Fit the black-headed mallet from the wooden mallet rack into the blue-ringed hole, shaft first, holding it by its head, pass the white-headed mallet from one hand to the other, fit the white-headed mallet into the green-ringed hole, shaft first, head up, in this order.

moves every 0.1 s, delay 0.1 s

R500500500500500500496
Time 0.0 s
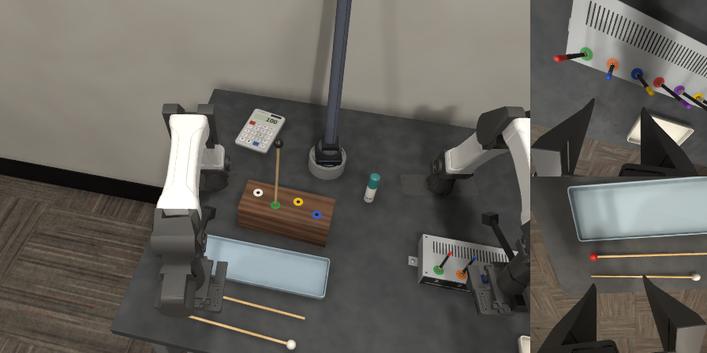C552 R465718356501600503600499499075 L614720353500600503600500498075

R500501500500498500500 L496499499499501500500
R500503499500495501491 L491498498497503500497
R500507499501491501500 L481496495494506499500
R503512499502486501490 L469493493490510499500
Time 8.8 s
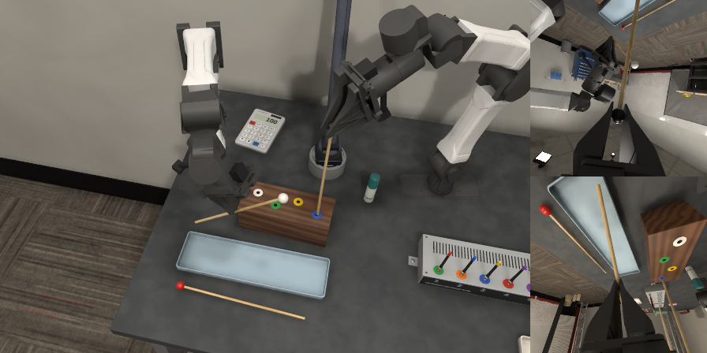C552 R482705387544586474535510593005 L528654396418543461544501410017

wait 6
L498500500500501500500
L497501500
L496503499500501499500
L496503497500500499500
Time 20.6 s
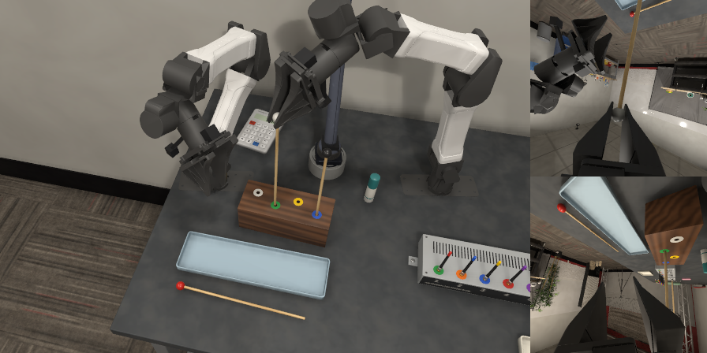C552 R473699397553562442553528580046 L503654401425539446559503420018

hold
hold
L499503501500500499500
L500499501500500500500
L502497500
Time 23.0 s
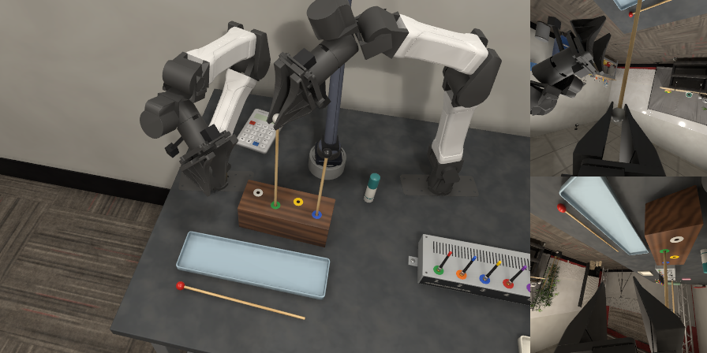C552 R473699397553563443553528580046 L503655401426540446560502420018

hold
hold
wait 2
L501502499501500501500
L502505497
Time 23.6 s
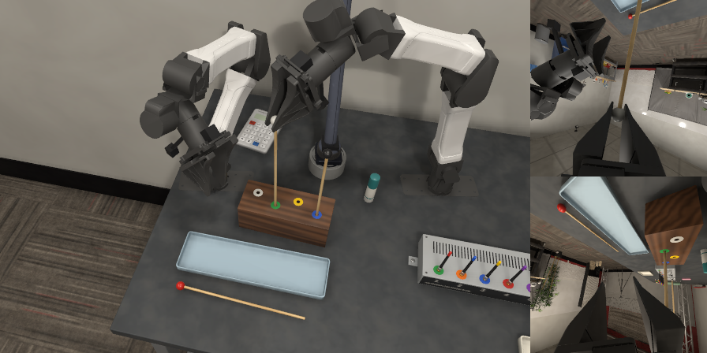C552 R473699397553563442553528580046 L503656400427541446560502420018

L503510497502500501500
L503513496502500502500
L503517497
L502519500501500501500
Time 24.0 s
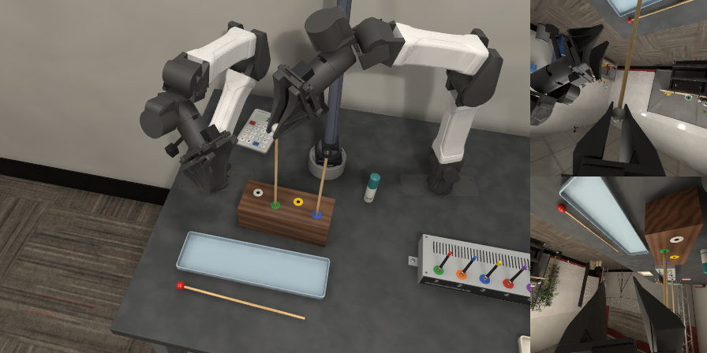C552 R473699397553563443553528580046 L503662399426541446560504420018

L501520500
L502520499
L502519500
L501524499
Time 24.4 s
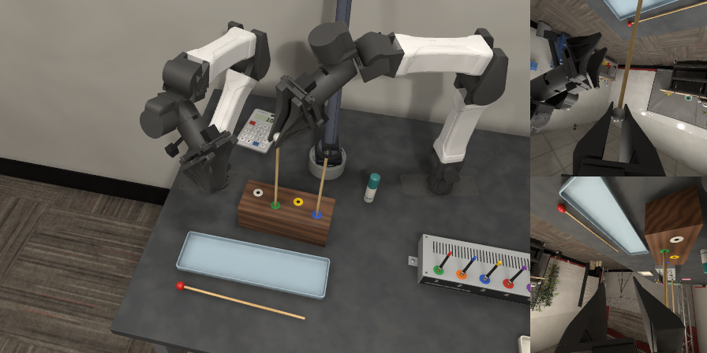C552 R473699397553563442553528580046 L504666399425537446560506420018

L499527499
L499530499
L500530499
hold
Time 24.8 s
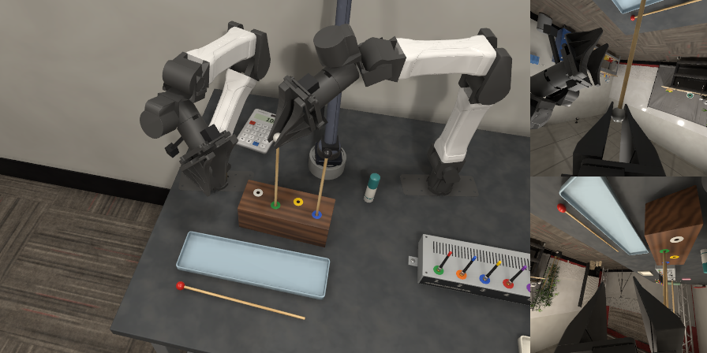C552 R473699397553563443553528580046 L503666399423534446559507420018

L502530499
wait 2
L502531501
L502532504502500492500
L502533505
L502534505502499490500
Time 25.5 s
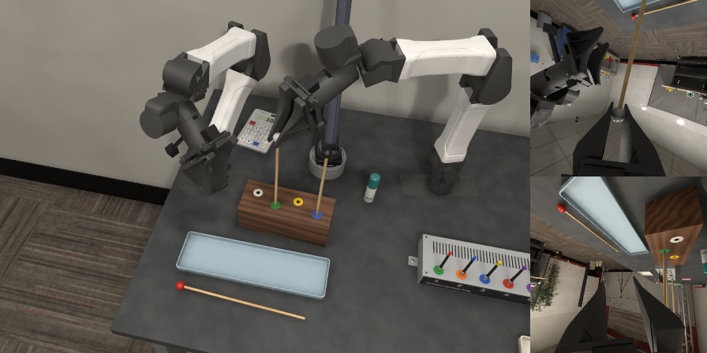C552 R473699397553563443553528580046 L503666400423532446559507420018

hold
L503528504
hold
L504517502
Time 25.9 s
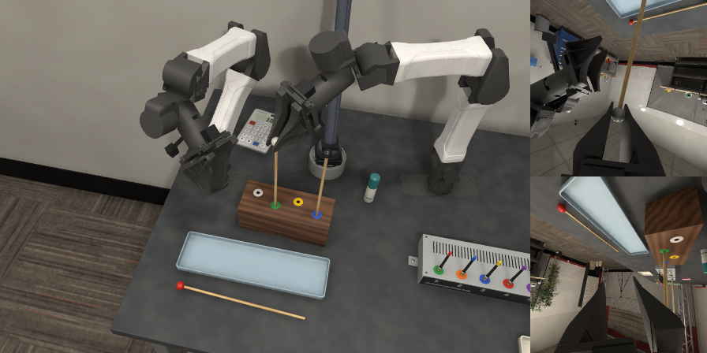C552 R473699397553563443553528580046 L503671400424535445560505420018

hold
hold
L503511502
L503509502501501495517
L504505502
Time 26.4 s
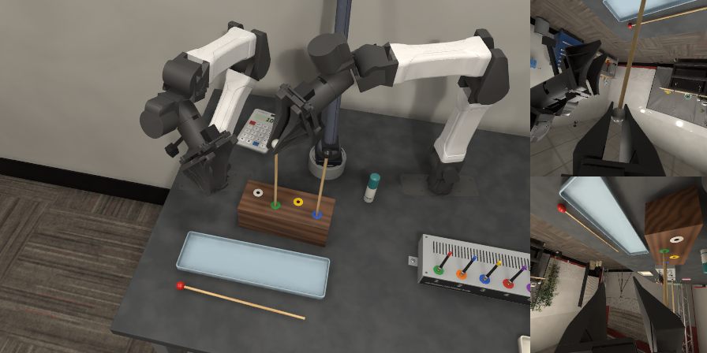C552 R473699397553563443553528580046 L503671400425536445560505420018

L506501504501501496521
L511493508
L517486512
L521475514500501501500
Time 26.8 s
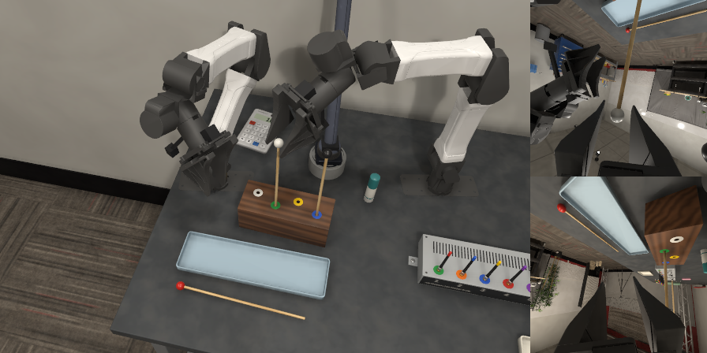C552 R473699397553563442553528580046 L506671402426540446560503420043

L519466511501502504500
L514458504501505508500
L508454500502507509500
L505461499501507508500
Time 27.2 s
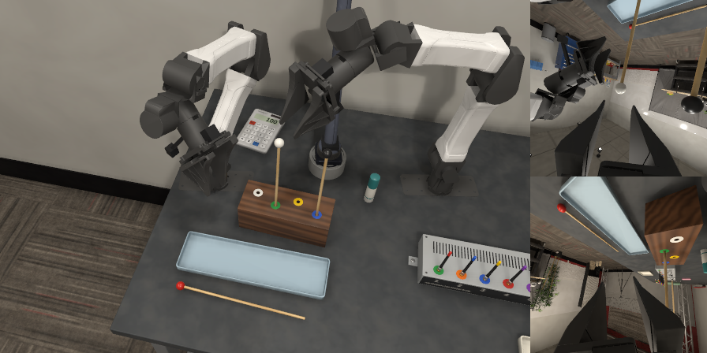C552 R473699397553563443553528580046 L512658405421536450555508417043

L504473498500504506500
L503487499
L501494499500501501500
L501497499
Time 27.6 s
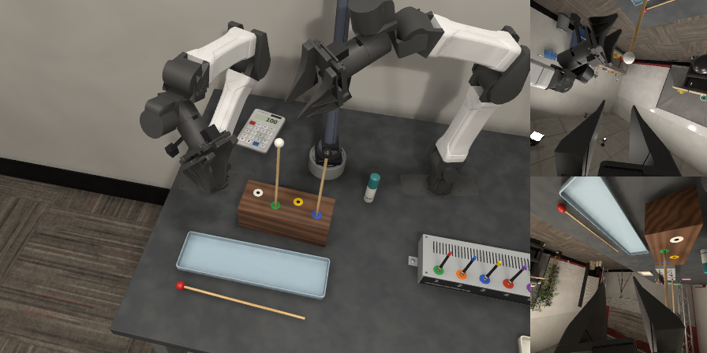C552 R473699397553563442553528580046 L513649405416531455551512415043

hold
hold
hold
hold
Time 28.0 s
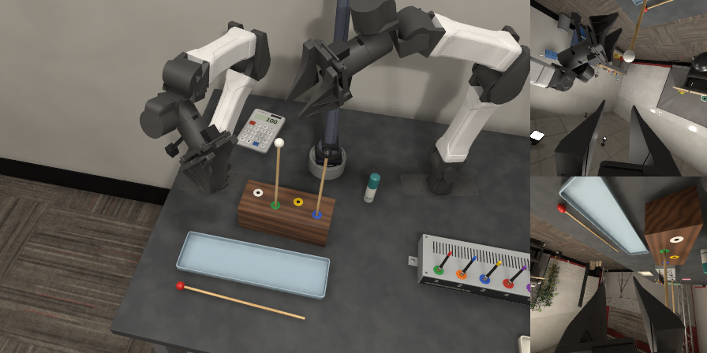C552 R473699397553563443553528580046 L513649405416531455550512414043

hold
hold
hold
hold
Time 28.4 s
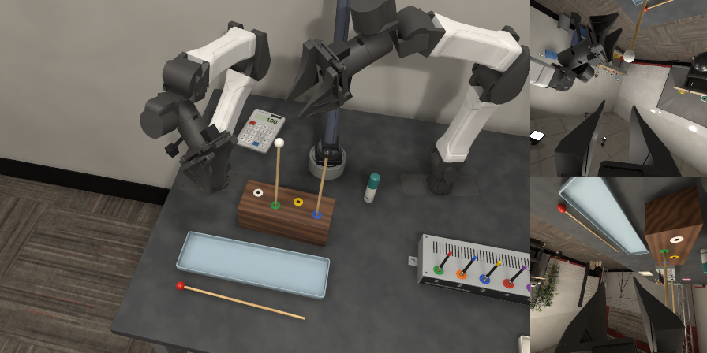C552 R473699397553563443553528580046 L513649405416531455550512414043

hold
hold
hold
hold
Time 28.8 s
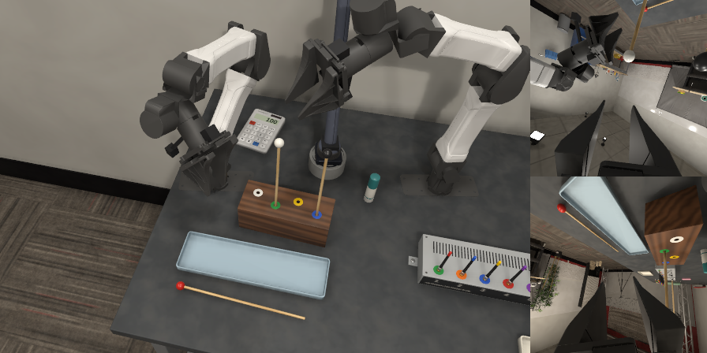C552 R473699397553563443553528580046 L513649405416531455550512414043

done
